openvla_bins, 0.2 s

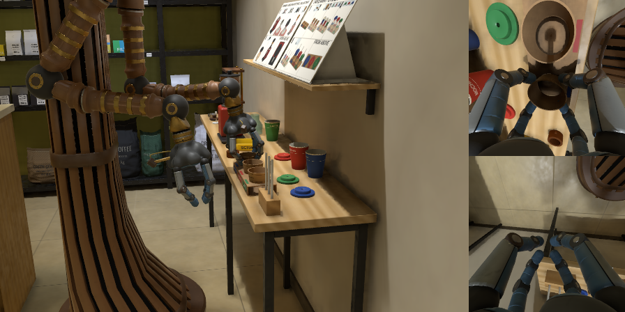R -105 129 1418, 25 96 12, 58 -24 78, 25, tips 0 -22 179, 23 0 179, 0 23 179, -23 0 179. L 54 2 1861, 26 92 30, -55 40 -73, 68, tips 0 44 178, 44 1 178, 0 -43 178, -44 1 178. Base. Camera 578, -2 -96 -27

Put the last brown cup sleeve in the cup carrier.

128 128 128 128 128 128 34 128 128 128 128 128 128 128 128 128 128 128 128 128 128 128 128 128 128 81 128 135 130 137 127 131 127 122 129 120 126 131 128 128 128
